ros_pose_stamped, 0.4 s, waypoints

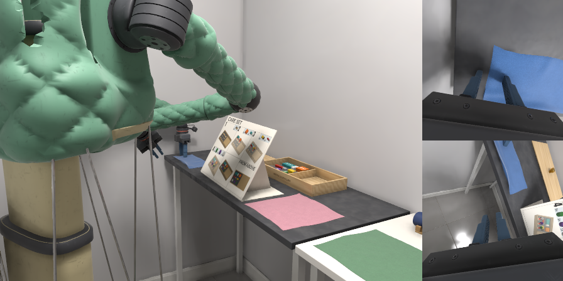R 612 290 108, 64 0 -76, 66 -52 55, 16. L 955 427 13, -2 -2 -100, -48 -88 3, 43. Base. Camera -619 -877 537, 80 56 -21, 58 -82 -1
right_pose: {position: {x: 0.6124, y: 0.2902, z: 0.1083}, orientation: {x: 0.817, y: 0.463, z: 0.300, w: 0.167}}
right_gripper: {position: 0.0159}
left_pose: {position: {x: 0.9553, y: 0.4274, z: 0.0130}, orientation: {x: 0.969, y: -0.246, z: -0.005, w: 0.014}}
left_gripper: {position: 0.0434}
base: {forward: 0.0000, left: 0.0000, turn_left: 0.000}

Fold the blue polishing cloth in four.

right_pose: {position: {x: 0.6126, y: 0.2902, z: 0.1083}, orientation: {x: 0.818, y: 0.463, z: 0.300, w: 0.167}}
left_pose: {position: {x: 0.9505, y: 0.4195, z: 0.0094}, orientation: {x: 0.969, y: -0.248, z: -0.005, w: 0.015}}
left_gripper: {position: 0.0175}
